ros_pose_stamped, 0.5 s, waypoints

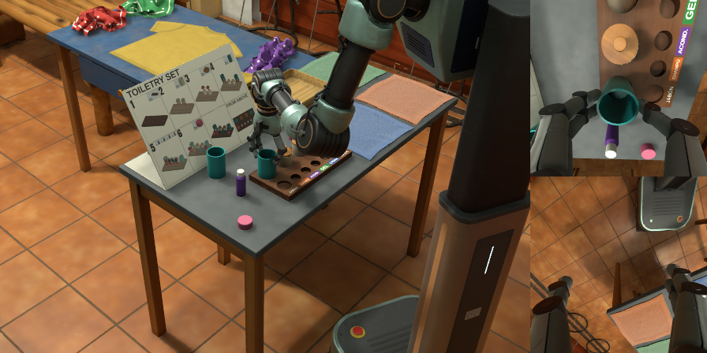R 293 -399 205, 0 0 -100, 0 100 0, 126, tips 0 -75 146, 12 74 147, -12 74 147. L 386 338 85, 0 0 -100, -90 -43 0, 46, tips 0 32 145, 12 -31 146, -12 -31 146. Base. Camera -974 910 1117, 74 -31 -60, -38 -93 1
right_pose: {position: {x: 0.2934, y: -0.3987, z: 0.2045}, orientation: {x: 0.000, y: -1.000, z: -0.001, w: 0.001}}
right_gripper: {position: 0.1261}
right_thumb: {thumb_x: 0.0000, thumb_y: -0.0749, thumb_z: 0.1456}
right_index: {index_x: 0.0115, index_y: 0.0736, index_z: 0.1467}
right_middle: {middle_x: -0.0115, middle_y: 0.0736, middle_z: 0.1467}
left_pose: {position: {x: 0.3857, y: 0.3384, z: 0.0850}, orientation: {x: -0.844, y: 0.536, z: 0.001, w: 0.001}}
left_gripper: {position: 0.0459}
left_thumb: {thumb_x: 0.0000, thumb_y: 0.0318, thumb_z: 0.1451}
left_index: {index_x: 0.0115, index_y: -0.0311, index_z: 0.1463}
left_middle: {middle_x: -0.0115, middle_y: -0.0313, middle_z: 0.1464}
base: {forward: 0.0000, left: 0.0000, turn_left: 0.000}

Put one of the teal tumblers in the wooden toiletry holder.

right_pose: {position: {x: 0.2932, y: -0.3987, z: 0.2046}, orientation: {x: 0.000, y: -1.000, z: 0.000, w: 0.001}}
left_pose: {position: {x: 0.3855, y: 0.3383, z: 0.0812}, orientation: {x: -0.844, y: 0.536, z: 0.001, w: 0.001}}
left_gripper: {position: 0.0509}
left_thumb: {thumb_x: 0.0000, thumb_y: 0.0349, thumb_z: 0.1453}
left_index: {index_x: 0.0115, index_y: -0.0342, index_z: 0.1466}
left_middle: {middle_x: -0.0115, middle_y: -0.0344, middle_z: 0.1467}
